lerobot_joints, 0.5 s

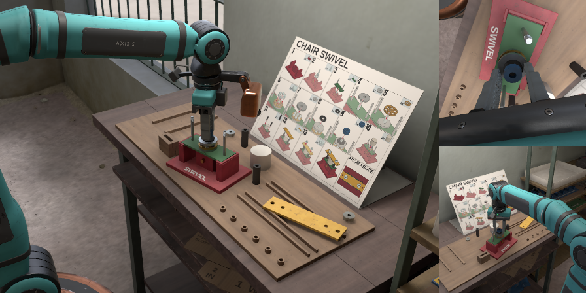R joints 17 -11 112 0 78 37, 518 -141 125, 0 0 -100, 81 59 0, 34. Camera -212 -989 757, 57 63 -52, 74 -67 0
{"j1.pos": 17.1, "j2.pos": -11.2, "j3.pos": 112.4, "j4.pos": -0.2, "j5.pos": 78.5, "j6.pos": 37.0, "grip.pos": 31}

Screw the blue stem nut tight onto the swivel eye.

{"j1.pos": 17.1, "j2.pos": -11.1, "j3.pos": 112.3, "j4.pos": -0.1, "j5.pos": 78.6, "j6.pos": -31.3, "grip.pos": 31}
